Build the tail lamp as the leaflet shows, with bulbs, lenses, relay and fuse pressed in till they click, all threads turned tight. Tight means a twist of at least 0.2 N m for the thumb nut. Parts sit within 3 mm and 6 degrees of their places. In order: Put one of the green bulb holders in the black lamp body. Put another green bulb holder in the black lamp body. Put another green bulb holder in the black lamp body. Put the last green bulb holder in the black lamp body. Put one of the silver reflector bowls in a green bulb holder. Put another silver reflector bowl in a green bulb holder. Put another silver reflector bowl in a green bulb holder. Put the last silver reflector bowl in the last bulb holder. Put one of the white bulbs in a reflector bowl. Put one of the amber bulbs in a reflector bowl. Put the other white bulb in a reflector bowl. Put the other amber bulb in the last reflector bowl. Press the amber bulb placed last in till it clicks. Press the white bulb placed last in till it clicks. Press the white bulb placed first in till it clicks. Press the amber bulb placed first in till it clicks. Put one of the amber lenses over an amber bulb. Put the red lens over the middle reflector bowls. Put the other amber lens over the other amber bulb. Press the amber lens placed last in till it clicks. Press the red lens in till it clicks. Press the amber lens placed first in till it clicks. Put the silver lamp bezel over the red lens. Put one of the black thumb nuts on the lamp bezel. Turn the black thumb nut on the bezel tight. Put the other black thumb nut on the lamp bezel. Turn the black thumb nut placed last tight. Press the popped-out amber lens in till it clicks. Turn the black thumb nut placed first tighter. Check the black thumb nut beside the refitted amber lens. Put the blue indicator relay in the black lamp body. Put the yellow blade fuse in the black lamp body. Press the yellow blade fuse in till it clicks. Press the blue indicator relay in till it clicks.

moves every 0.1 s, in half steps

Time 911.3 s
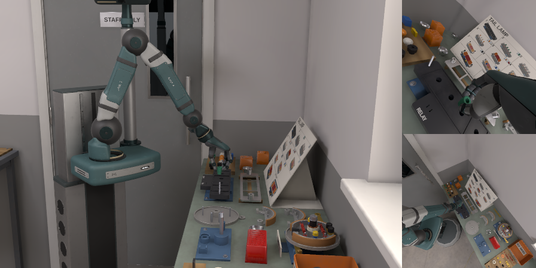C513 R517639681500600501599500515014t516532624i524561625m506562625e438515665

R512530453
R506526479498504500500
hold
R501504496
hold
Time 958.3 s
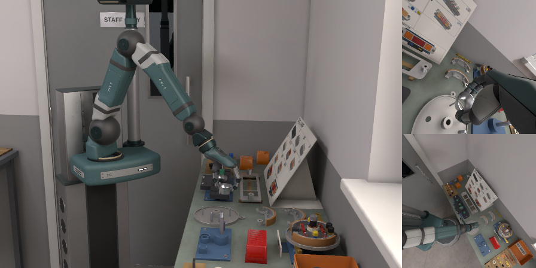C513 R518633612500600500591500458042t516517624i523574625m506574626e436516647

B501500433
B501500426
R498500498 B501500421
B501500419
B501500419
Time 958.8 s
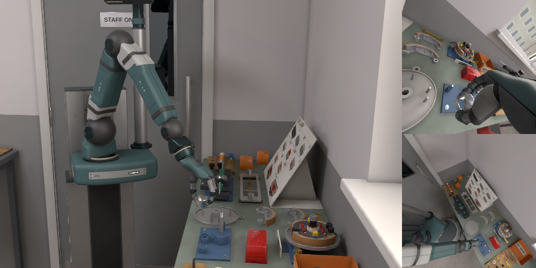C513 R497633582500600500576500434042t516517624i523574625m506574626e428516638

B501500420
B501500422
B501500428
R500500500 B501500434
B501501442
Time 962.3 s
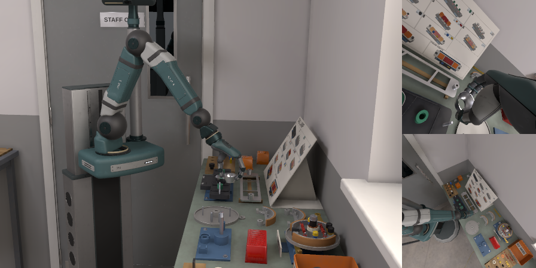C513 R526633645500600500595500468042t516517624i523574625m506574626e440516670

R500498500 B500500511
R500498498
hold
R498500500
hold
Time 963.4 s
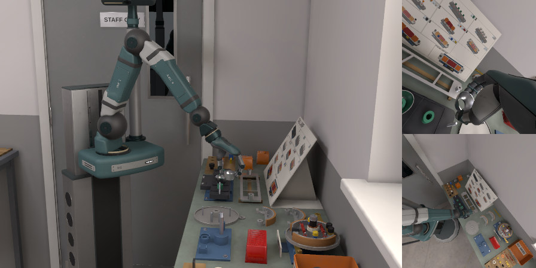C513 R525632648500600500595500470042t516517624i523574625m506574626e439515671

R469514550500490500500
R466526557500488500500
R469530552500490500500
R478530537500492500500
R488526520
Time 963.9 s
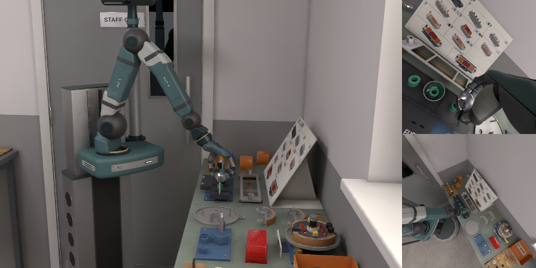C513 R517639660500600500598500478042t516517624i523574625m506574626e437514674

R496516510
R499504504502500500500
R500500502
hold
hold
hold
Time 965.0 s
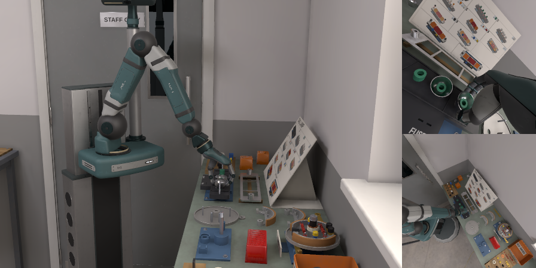C513 R517646661499600500598501479042t516517624i523574625m506574625e444517673

hold
R500500500
hold
Rt500506499i500497500m500496499
Rt500502500i500499500m500499500
Rt500499500i500501500m500501500
Rt500497500i500503500m500503500
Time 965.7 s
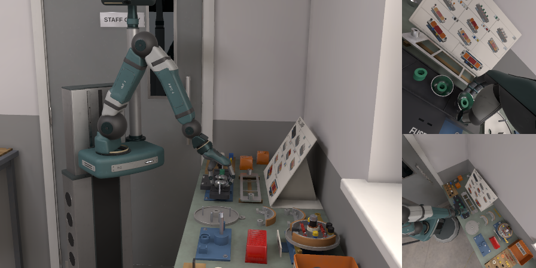C513 R517646661499600500598501479044t515516624i524575625m506575626e445517673

Rt500495500i500505500m500505500
Rt500492500i500509500m500510500
Rt500495500i500507500m500507500
Rt500498500
hold
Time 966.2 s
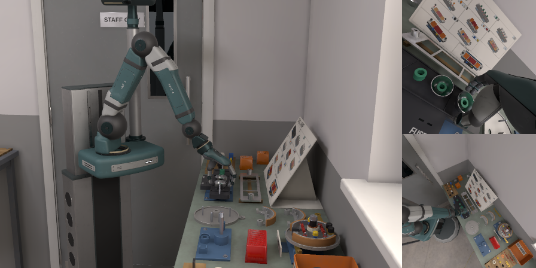C513 R517646661499600500598501479059t515510624i524584625m506584626e445517673

hold
R500498500
R500484500
R501470504500498500500
R506466523498490500500
R516470549496482499500
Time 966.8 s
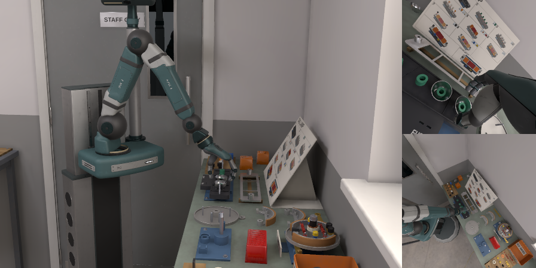C513 R518641664499600499599500484059t515510624i524584625m506584626e441515674

R526482577496472499500
R532494599494466499500
R534502611494462499500
R535502615494462499500
R535502617494464499500
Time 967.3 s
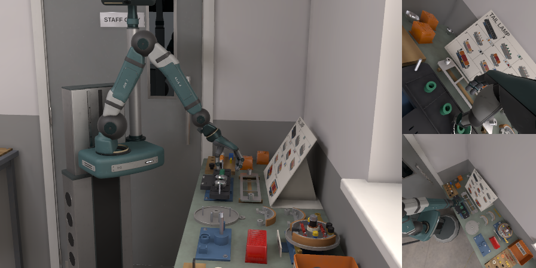C513 R527639689501600493599500515059t515510624i524584625m506584626e444516681

R535502619494464499500
R535502619494466497500
R535500619494466497500
R535502619494468497500
R535502619497470495500
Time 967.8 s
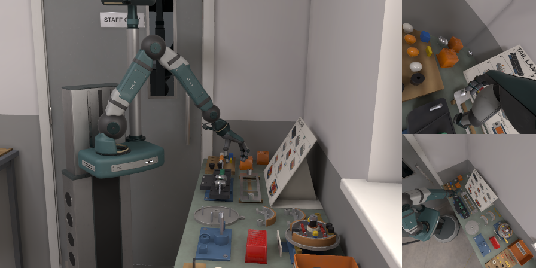C513 R536640718506599488590500544059t515510624i524584625m506584626e451521691

R533502617497470495500
R533502617495470495500
R533502619495472495500
R533502617497474495500
R533502615497476495500
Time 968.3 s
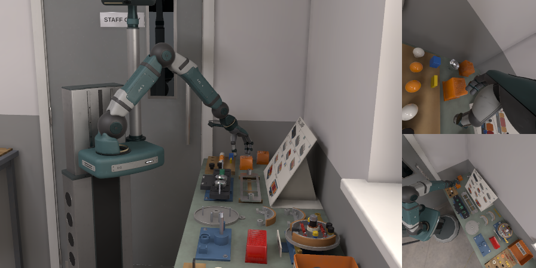C513 R546640747513598486576500565059t515510624i524584625m506584626e459528703

R533502615495476495500
R533502615495476495500
R532504613497478495500
R528512602497480495500
R522524585497484495500
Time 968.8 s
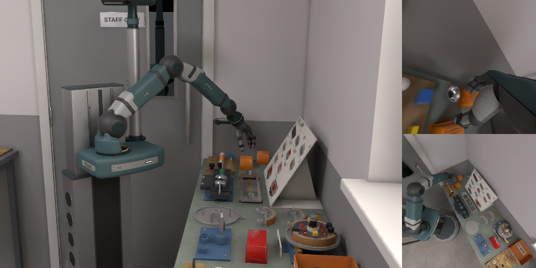C513 R554642775519597484562501578059t515510624i524584625m506584626e467541716

R515530553499490496500
R508530526
R501518508
hold
hold
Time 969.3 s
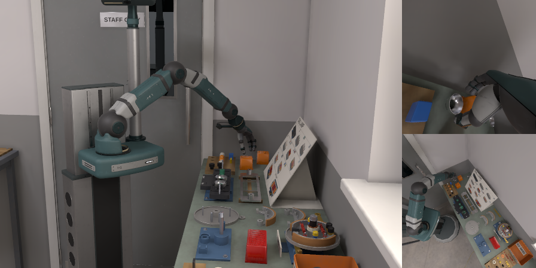C513 R556647780521597485560500580059t515510624i524584625m506584626e470547720

hold
R500510500
R498520500
R498530502
R500534502
R500532500
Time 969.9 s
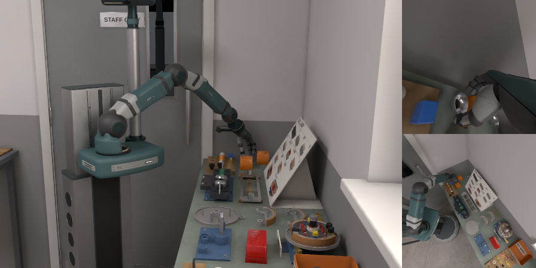C513 R556652780520597485560500580059t515510624i524584625m506584626e471550721

R500524500
hold
R498504500
hold
hold
Rt500506500i500495500m500495500
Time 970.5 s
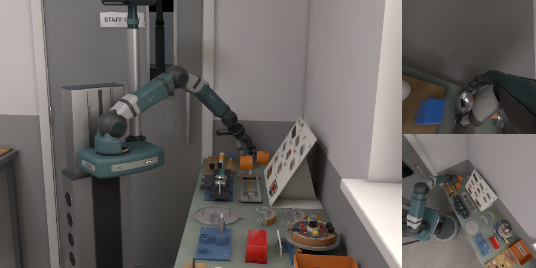C513 R556656780521597485560500580059t515510624i524584625m506584626e472552722

hold
Ri500495500m500495500
Rt500504500i500495500m501494500
Rt500504500i500495500m501494500
Ri500495500m500494500
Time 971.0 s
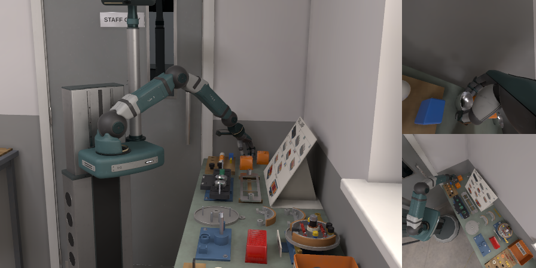C513 R556656780521597485560500580044t515516625i524576625m507576626e472552722

Rt500499500i500495500m500499500
Ri500495500
Rt500504500i500499500m500497499
Rt500510499i500499500m500495499
R500496500t501511498i500499499
R500484498t501510499i499496499m500495499
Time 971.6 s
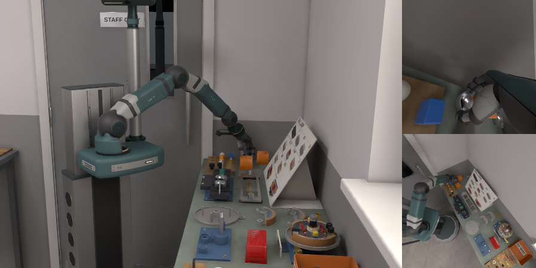C513 R556655780520597485560500580042t515517624i524574626m507574626e472552722

R499468496m500494498
R492446485
R485428467500502500500t500509499
R475430441500506500500
R467444417500508500500
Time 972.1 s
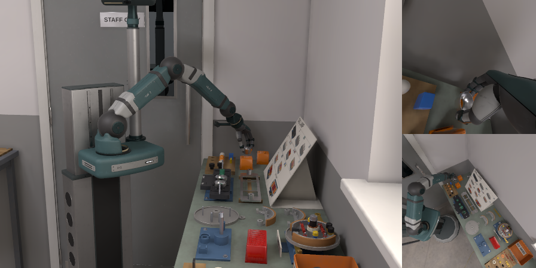C513 R553642774521597484561500579042t515517625i523573625m507574625e466541716

R462464402500510500500
R461482396500512502500
R459494394500514502500
R459498392500514502500
R459500392500514502500
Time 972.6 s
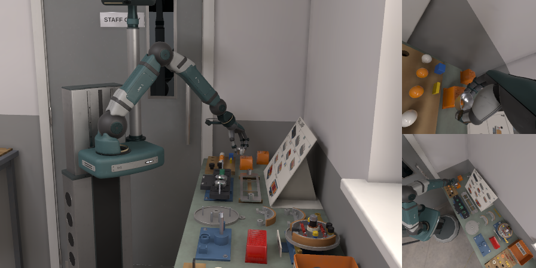C513 R542637748519597483569499572042t515517625i523573625m507574625e456526703

R459502392500516502500
R459502392500516500500
R460502390498518500500
R460500390498518502500
R459500392500520502500
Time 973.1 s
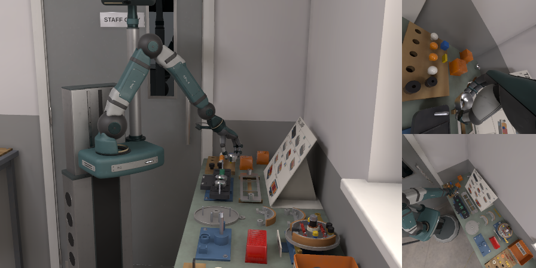C513 R531637720516597480580499561042t515517625i523573625m507574625e447519692

R459500392500522502500
R461502392500522500500
R464504401498520500500
R470506414498518502500
R480512438498514502500
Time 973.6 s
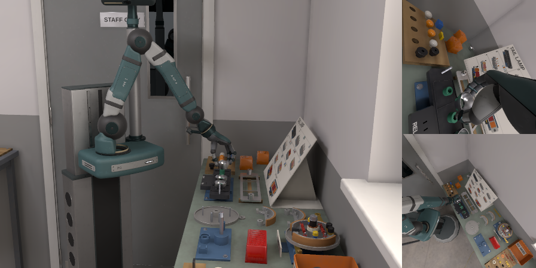C513 R521637696512597477589500545042t515517625i523573625m507574625e439514684

R488518462500508500500
R497514481500504500500
R499506492
hold
hold
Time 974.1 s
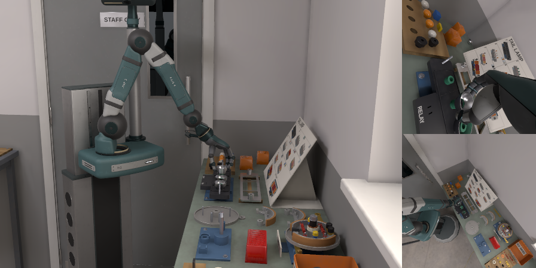C513 R519640691511597477591500541042t515517625i523573625m507574625e440515683

R500512500500502502500
R502524500
R502530500
R500530500500500500500
R500518500
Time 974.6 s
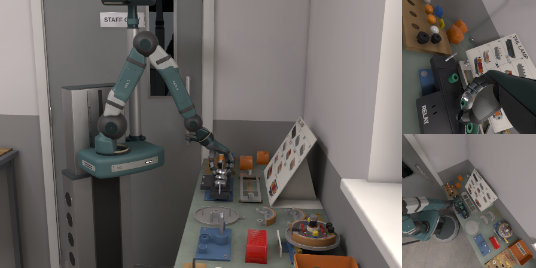C513 R520646691510597477591501541042t515517625i523573625m507574625e446517683

hold
R500500500
hold
Rt500507499i500498500m500496500
Rt500502500i500499500m500499500
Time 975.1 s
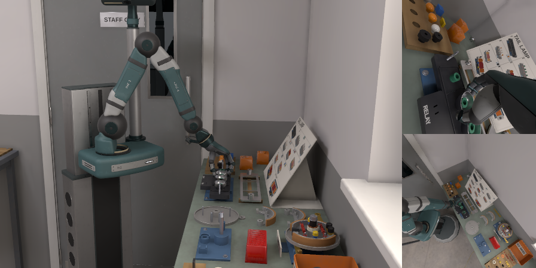C513 R520646691510597477591500541042t515517625i523573625m507574625e447517683

Rt500499500i500501500m500501500
Rt500497500i500503500m500503500
Rt500495500i500505500m500505500
Rt500492500i500510500m500510500
Rt500495500i500508500m500507500
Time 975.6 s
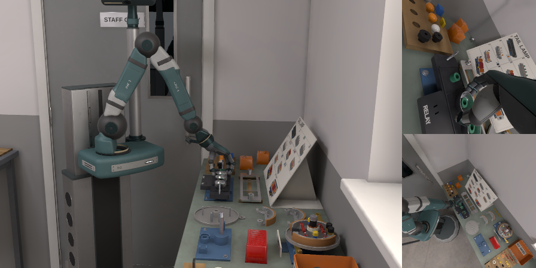C513 R520646691510597477591500541053t515512625i524578626m507580626e447517683

Rt500498500
hold
hold
R498496500
R498484500
R502470502502502500500
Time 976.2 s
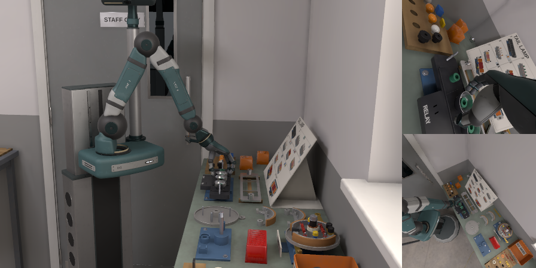C513 R519645691510597477591500541059t515509625i524583625m507584626e445517683

R513466518506504501500
R528470537510506500500
R547482559516508499500
R558494577522512500500
R565500586524514500500
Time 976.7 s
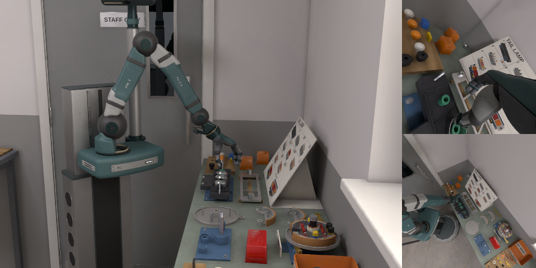C513 R528639702509599488594496535059t515509625i524583625m507584626e446517686

R568502590526516500500
R568500590526516500500
R566500590528516501500
R566500590528518503500
R566502590528518503500
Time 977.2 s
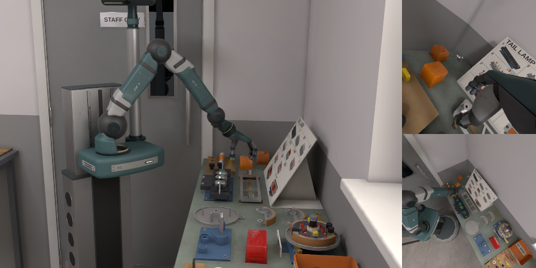C513 R546640726506599510598492519059t515509625i524584625m507584626e458525694

R566502590528518503500
R566502588528518503500
R566502588528518505500
R566502588528520505500
R566502588528520505500
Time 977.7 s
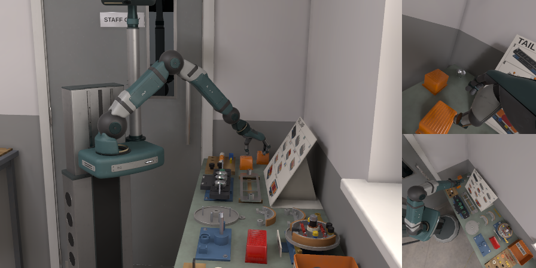C513 R563640750505594533600494500059t515509625i524584625m507584626e469537703

R571502583528520505500
R582502568524518504500
R595502550518516503500
R605502528512514502500
R608502508508512499500
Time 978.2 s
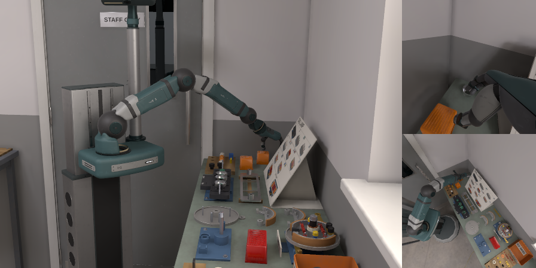C513 R586640767507587548599500484059t515509625i524584625m507584626e481556711

R600512496504508499500
R585524490500506498500
R555530489500504498500
R526528492
R509516495
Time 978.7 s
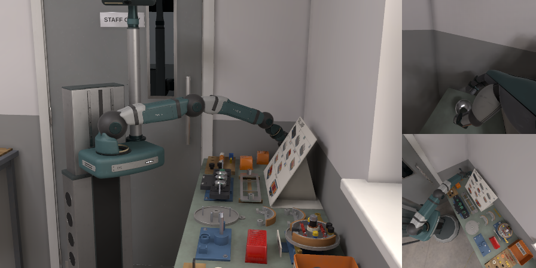C513 R603646766510587549598501479059t515509625i524584625m507584626e489581711

hold
hold
hold
R500508498
R502520498
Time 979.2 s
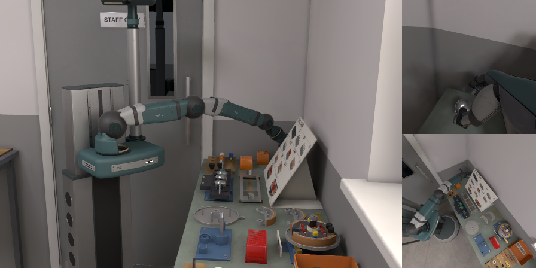C513 R604647766510587549598500479059t515509625i524584625m507584626e490582711

R502532498
R500536500
R500532500
R500522500
hold
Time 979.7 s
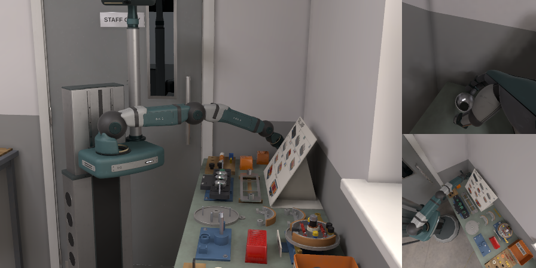C513 R604655766510587549598500479059t515509625i524584625m507584626e490589711

hold
hold
R500500500
Rt500505500i500495500m500495500
hold
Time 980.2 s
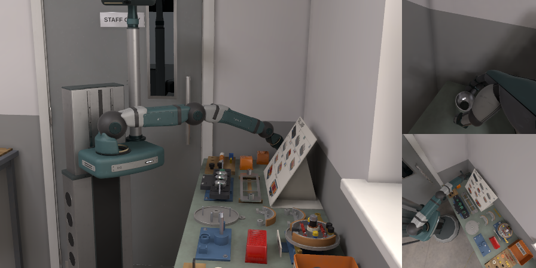C513 R604656766510587549598500479055t515511625i524581625m507581626e490589711

Rt500505500i500495500m500495500
Rt500504500i500495500m500495500
Rt500504500i500495500m500495500
Rt500504500i500495500m500494500
Rt500500499i500495500m500494500
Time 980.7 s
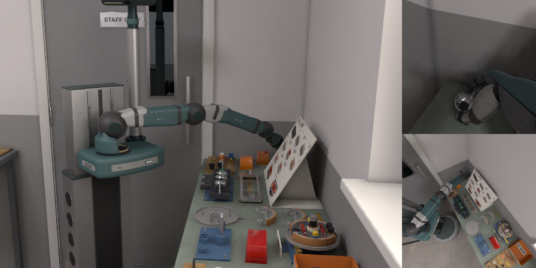C513 R604656766510587549598500479044t515516625i524575626m507574626e490589711

Rt500503499i500499499m500499499
Rt500508499i500498500m500499499
Rt500511499m500499499
R500496500i500497500m500497499
R498482500i499495499m500495499
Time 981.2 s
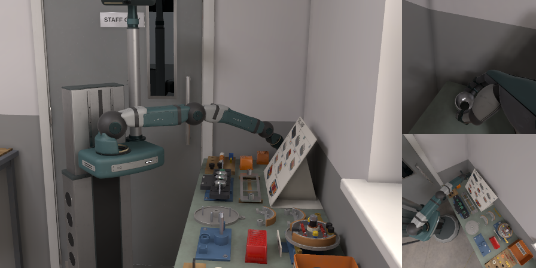C513 R604655766510587549598500479043t515517624i524575626m507575625e490589711

R496464499t501508499
R486440500
R469424503500498500500
R440426506500496500500
R412442506500494500500
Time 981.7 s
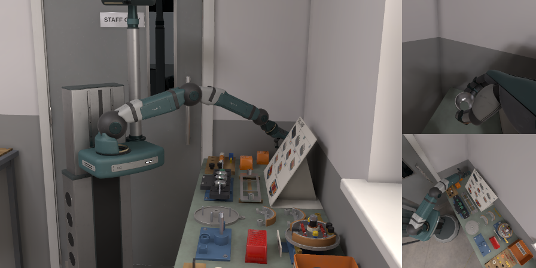C513 R595639766510586549598500481042t515517624i523574625m507574625e486568711

R392466500500494502500
R388486489500494502500
R394498468500498502500
R402498445500502502500
R409498428500504502500
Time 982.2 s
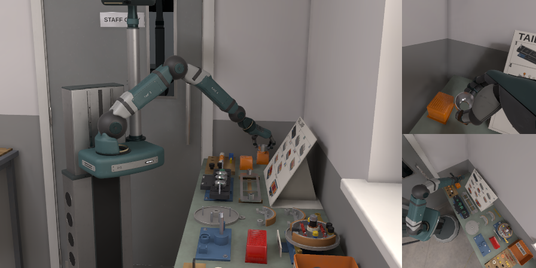C513 R568636758509586550598499482042t515517624i523574625m507574625e472541706

R416498419500506502500
R421498416500508502500
R421498414500510502500
R422496412500510502500
R422496412498510502500
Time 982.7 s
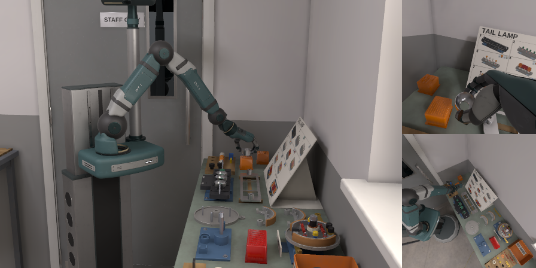C513 R548635736513586549597500474042t515517624i523574625m507574625e458526697

R423498412498512502500
R422498412500512502500
R422498412500514502500
R423500414500514500500
R432508422500514500500
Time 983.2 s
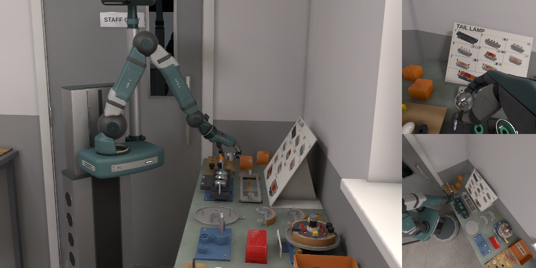C513 R527634714519586547593499463042t515517624i523574625m507574625e444517687

R443520432500512502500
R465528456500508502500
R484530477500504502500
R495522491
hold
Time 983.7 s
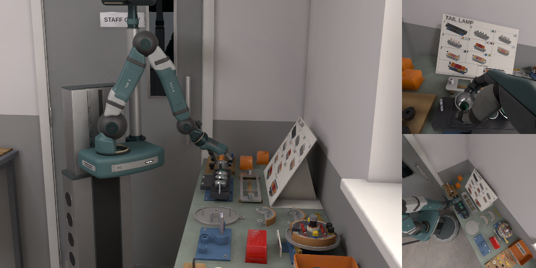C513 R520640706521587545591500458042t515517624i523574625m507574625e444517685

R500500498500500500500
hold
hold
R500504498502502498500
R500510498504504499500
R500520498
